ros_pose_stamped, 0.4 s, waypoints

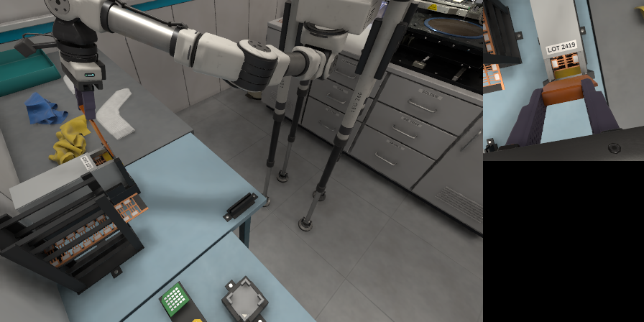R 829 -354 1176, 30 -9 -95, -23 -97 2, 39. Base. Camera 1011 218 1519, -56 -37 -74, -56 83 1
pose: {position: {x: 0.8291, y: -0.3544, z: 1.1758}, orientation: {x: 0.981, y: -0.114, z: 0.157, w: 0.027}}
gripper: {position: 0.0389}
base: {forward: 0.0000, left: 0.0000, turn_left: 0.000}

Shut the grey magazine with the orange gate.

pose: {position: {x: 0.8284, y: -0.3553, z: 1.1142}, orientation: {x: 0.981, y: -0.114, z: 0.157, w: 0.027}}
gripper: {position: 0.0000}
